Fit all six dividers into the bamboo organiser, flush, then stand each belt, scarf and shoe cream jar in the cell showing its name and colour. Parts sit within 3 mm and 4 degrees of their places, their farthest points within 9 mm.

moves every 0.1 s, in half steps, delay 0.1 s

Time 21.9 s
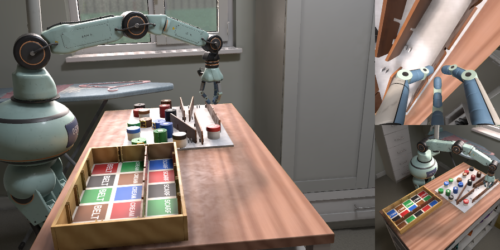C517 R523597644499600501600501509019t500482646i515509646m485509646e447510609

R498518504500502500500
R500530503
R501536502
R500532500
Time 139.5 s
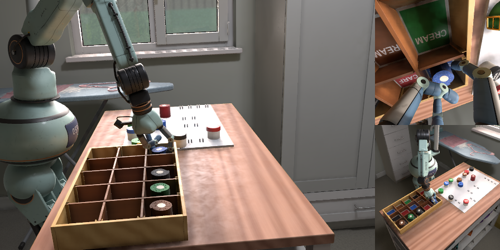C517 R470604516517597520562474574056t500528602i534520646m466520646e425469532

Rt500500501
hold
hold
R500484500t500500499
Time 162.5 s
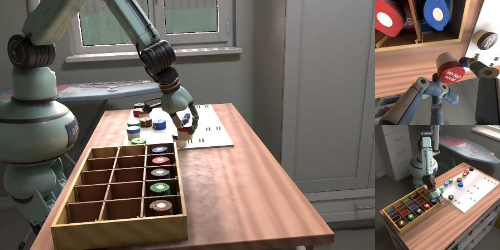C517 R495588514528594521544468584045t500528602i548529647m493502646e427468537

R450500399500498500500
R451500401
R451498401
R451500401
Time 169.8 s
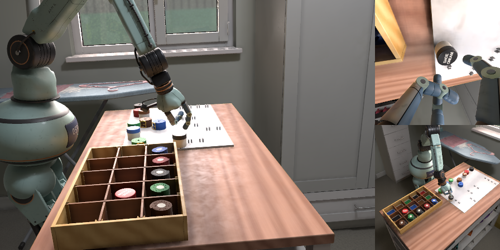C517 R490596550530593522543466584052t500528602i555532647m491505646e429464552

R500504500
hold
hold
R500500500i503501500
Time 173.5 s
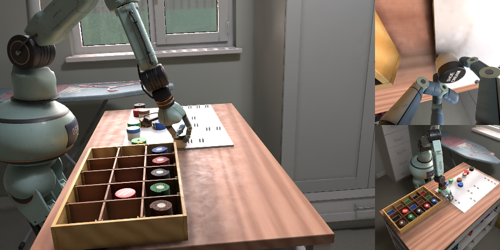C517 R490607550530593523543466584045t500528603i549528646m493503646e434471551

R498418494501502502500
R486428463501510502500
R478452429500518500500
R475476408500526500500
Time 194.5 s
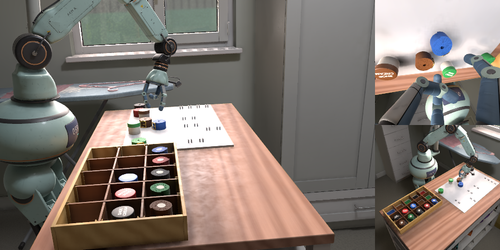C517 R456592620473592471471464412054t500528603i558533647m491505647e426468607

R455500598
R452504595
R458508580501498502500
R469512564
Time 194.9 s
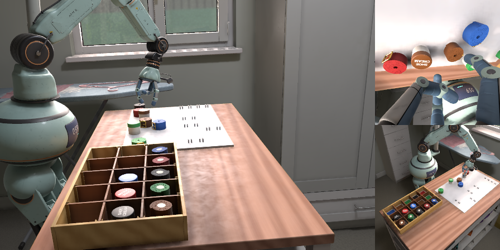C517 R446593642473592471473464411054t500528603i558533647m491505647e421471619

R479516544
R488518524
R495516509
R498510504
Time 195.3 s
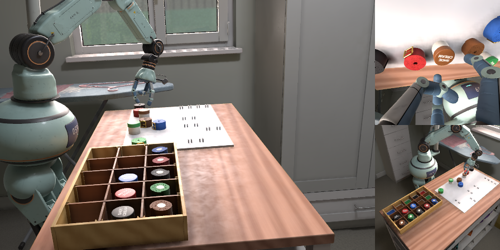C517 R441596652473592471474463411054t500528603i558533647m491505647e419474626

hold
hold
hold
hold
R502510499
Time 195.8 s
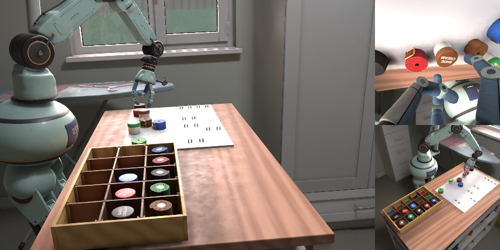C517 R440597653473592471474464411054t500528603i558533647m491505647e419475626

R502520499502502499500
R500534500
R500544500
R500540500
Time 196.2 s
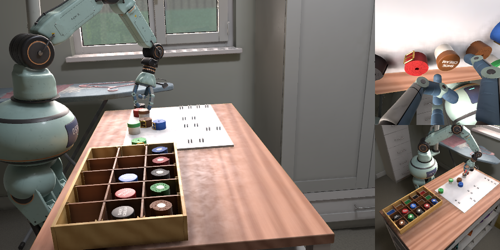C517 R440601652473592472473464411054t500528603i558533647m491505647e420478627

R500528500
R500512500
hold
R500500500
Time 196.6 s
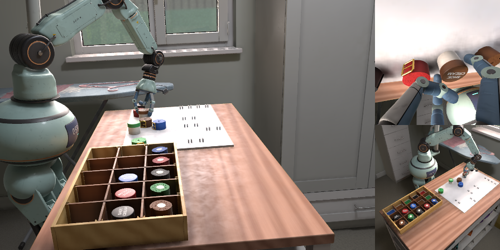C517 R441608653473592472473464411054t500528603i558533647m491505647e422482629

hold
Ri492495500m503498499
hold
Ri492496500
Ri494497500m502499499
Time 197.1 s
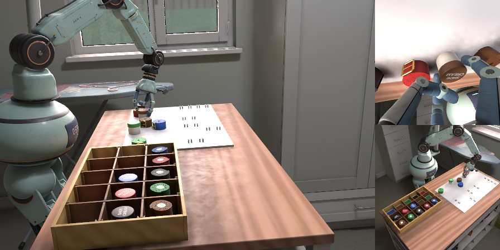C517 R441608653473592472473465411048t500528603i552529647m493504646e422482629

Ri491497499m504499498
Ri490496499m505499498
Ri489496499m507500497
Ri490496500m509501497
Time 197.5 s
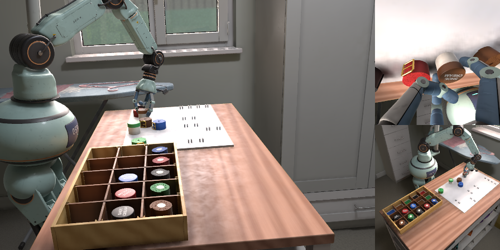C517 R441608653473592472473465411045t500528603i548528646m492502646e422482629

Rm511503496
Ri491495501m513505495
hold
hold
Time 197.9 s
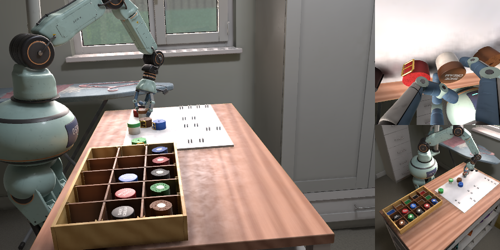C517 R441608653473592472473465411045t500528603i550529646m495502645e422482629

R500482500
R500460500
R500432497
R501414489
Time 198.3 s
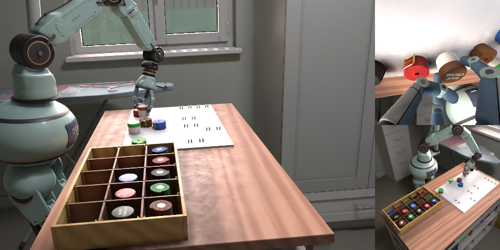C517 R441602652473592472473465411046t500528603i551529647m495503645e421479628

R503428455
R505458415
R509480394498502501500
R509492390497504500500
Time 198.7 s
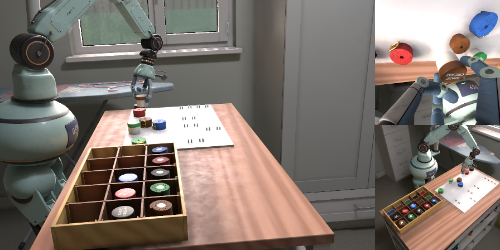C517 R441589640473592472472465410046t500528603i551529647m495503645e418467619

R509498390
R507498391500502500500
R507498391500504500500
R509498390
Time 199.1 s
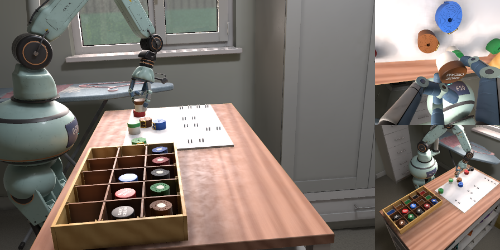C517 R443588616472592473470465411046t500528603i551529647m495503645e419460606

R510500391497502500500
R509500390497504500500
R509498390
R509498390497502500500
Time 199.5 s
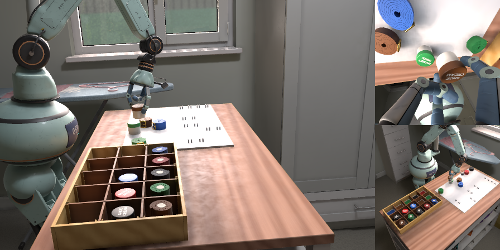C517 R445588592471592474467465412046t500528603i551529647m496503645e420456593

R509498390497502500500
R509500390498502501500
R509498390500502500500
R510498389499504498500
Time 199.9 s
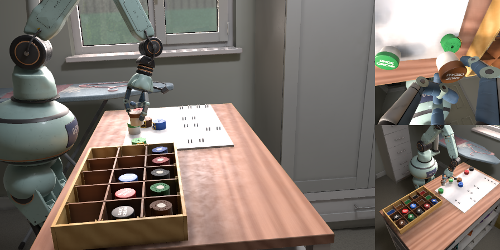C517 R446588568470592475466465413046t500528603i551529647m496503645e422455580

R509498390
R510500391497502500500
R510500389497504500500
R510500389
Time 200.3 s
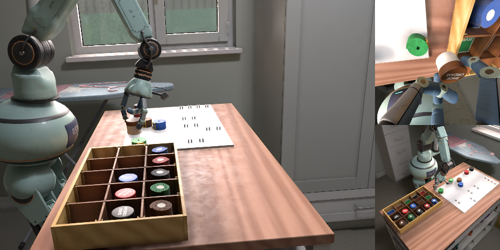C517 R448588544470592475463465414046t500528603i551529647m496503645e422455567

R510498389497502500500
R511498390497502500500
R511502393498502501500
R510506401498502501500
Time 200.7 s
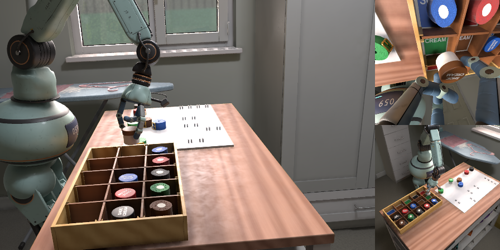C517 R449588519470592476461465415046t500528603i551529647m496503645e423457555

R508510418
R506514440
R505518464499500498500
R502516483
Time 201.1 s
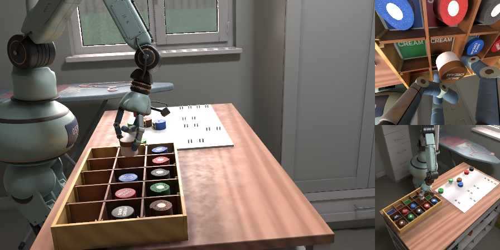C517 R451591503469592476460465415046t500528603i551529647m496504645e425462545

R501512494
R502506499
hold
hold
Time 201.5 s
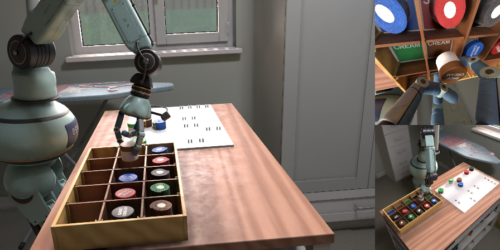C517 R451593502470592476460465415046t500528603i551529647m496504645e426464543

R500504500500500503500
R500512500501500504500
R501530502501500504500
R500546500
R500554500
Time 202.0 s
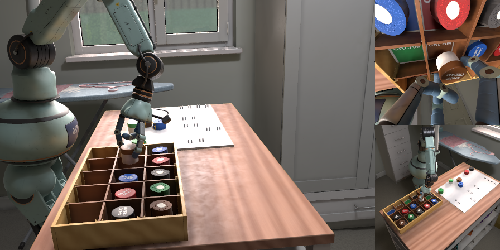C517 R451596502467591476461464415046t500528603i551529647m496504645e428467542

R500554500500500500500
R501542502
R500526500
R500510500
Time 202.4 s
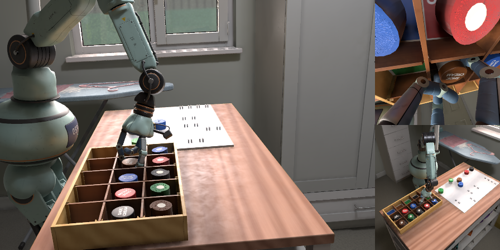C517 R451607502466591477461464415046t500528603i551529647m496504645e433475539

hold
Ri496498500m498499501
Ri494497500
Ri504503500m494502502
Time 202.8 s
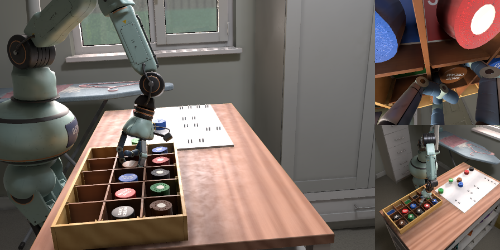C517 R451608502467591477461464415046t500528602i551529647m495503645e434476539

Ri508505500m495505502
Rt500500499i510506499m496508501
Rt500500498i508505499m498507500
R500502500t500500498i508504499m502501499
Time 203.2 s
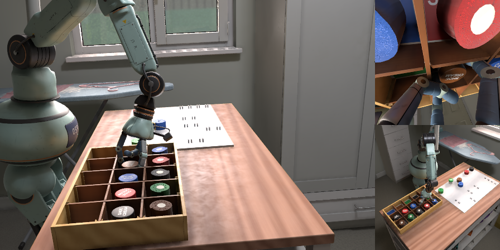C517 R451608502467591477461464415055t500528602i556533647m489507647e434476539

Rt500500501i507502500m504498499
Ri505499500m505495499
Ri502497500m505494499
Rt500500502i499495500m501498500
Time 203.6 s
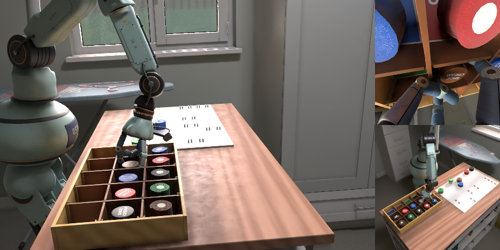C517 R451609502467591476461464415056t500528602i560535647m492507646e434476539

Rt500499500i497495499m499499500
Rt500499498i497495499m497501500
Ri496496499m497501500
Rt500499499i498499499m499501500
R500498500t500500501i500501500
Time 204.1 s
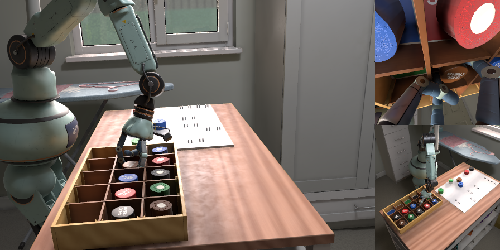C517 R451609502467591477461464415050t500528600i555530646m492505646e434476539

R500484500t500500504i503504501
R500466503t500501503i503505501
R498440514i503503501
R496428531501502502500t500501499
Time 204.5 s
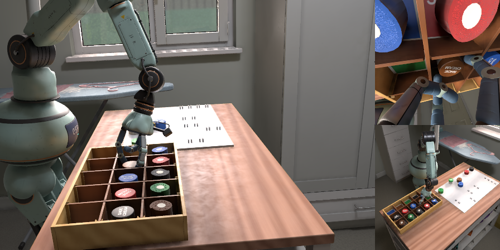C517 R451603503467591477461464415053t500528603i557534647m492505646e432473540

R494446565500506500500t500500499i500499500m499500501
R491472593500510500500
R489488607502512499500
R489496610502514499500
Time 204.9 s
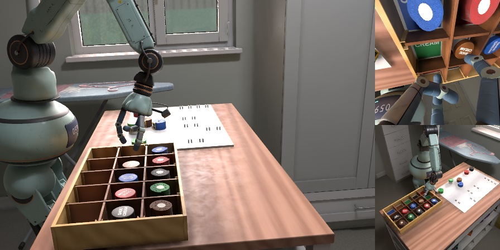C517 R449593518466592478457464417054t500528603i558534647m491505647e427463549

R487500608502514499500
R489500610502514499500
R490500609502512499500
R489500610502512499500
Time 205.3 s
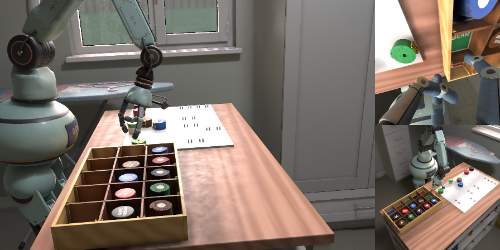C517 R447593542465592481449465422054t500528603i558533647m491505647e426459561

R489500610502514499500
R489500610502514499500
R489500610502512499500
R489500610502512499500
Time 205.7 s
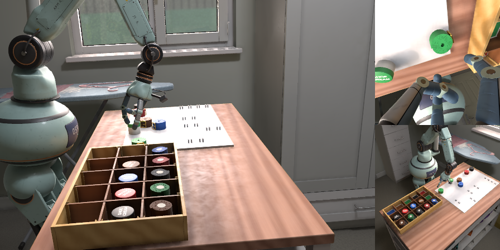C517 R444592566465592484441465427054t500528603i558533647m491505647e425458573

R489500610500514497500
R490500609500512497500
R491502603503512498500
R492506597503512498500
